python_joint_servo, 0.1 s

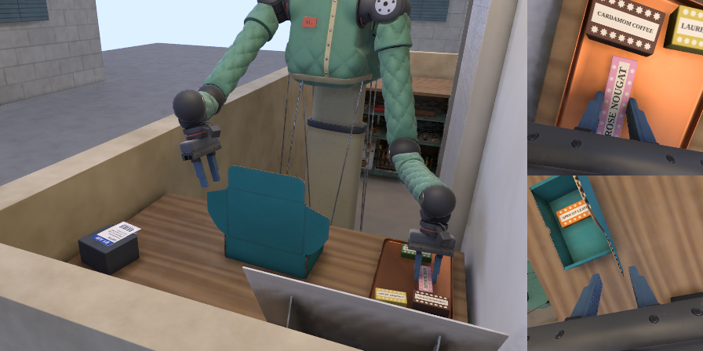R joints 49 7 -39 69 47 -94 -51, 928 38 235, 1 31 -95, 100 -5 0, 40. L joints 14 16 20 81 12 -84 -9, 749 610 21, 25 6 -97, 23 -97 0, 33. Torso joints 944. Base. Camera 1795 709 709, -80 -46 -39, -51 86 2
right.servo_j([0.851, 0.119, -0.675, 1.201, 0.829, -1.638, -0.890])
right.gripper.move(0.040)
left.servo_j([0.240, 0.280, 0.350, 1.421, 0.216, -1.473, -0.149])
left.gripper.move(0.033)
torso.move(0.944)
base.move(0.000, 0.000, 0.000)

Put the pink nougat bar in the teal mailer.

left.servo_j([0.240, 0.281, 0.350, 1.425, 0.217, -1.478, -0.149])
left.gripper.move(0.022)
